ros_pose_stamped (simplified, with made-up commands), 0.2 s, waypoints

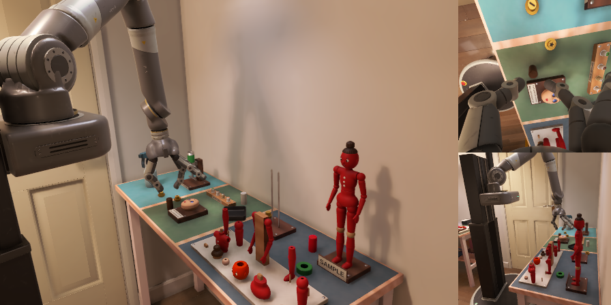R 478 222 794, 5 -2 -100, 92 -39 5, 36, tips 0 -30 175, 30 124 157, 0 29 178, -30 124 157. Base. Camera -156 -782 1243, 66 70 -28, 72 -69 -5
pose: {position: {x: 0.4780, y: 0.2225, z: 0.7935}, orientation: {x: 0.834, y: 0.551, z: 0.016, w: 0.022}}
gripper: {position: 0.0357}
thumb: {thumb_x: 0.0000, thumb_y: -0.0303, thumb_z: 0.1755}
index: {index_x: 0.0303, index_y: 0.1242, index_z: 0.1574}
middle: {middle_x: 0.0000, middle_y: 0.0286, middle_z: 0.1783}
ring: {ring_x: -0.0303, ring_y: 0.1244, ring_z: 0.1574}
base: {forward: 0.0000, left: 0.0000, turn_left: 0.000}

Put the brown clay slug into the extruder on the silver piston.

pose: {position: {x: 0.4773, y: 0.2233, z: 0.7467}, orientation: {x: 0.834, y: 0.551, z: 0.016, w: 0.022}}
gripper: {position: 0.0364}
thumb: {thumb_x: 0.0000, thumb_y: -0.0304, thumb_z: 0.1754}
index: {index_x: 0.0303, index_y: 0.1243, index_z: 0.1573}
middle: {middle_x: 0.0000, middle_y: 0.0293, middle_z: 0.1782}
ring: {ring_x: -0.0303, ring_y: 0.1243, ring_z: 0.1574}
base: {forward: -0.0001, left: 0.0000, turn_left: 0.000}
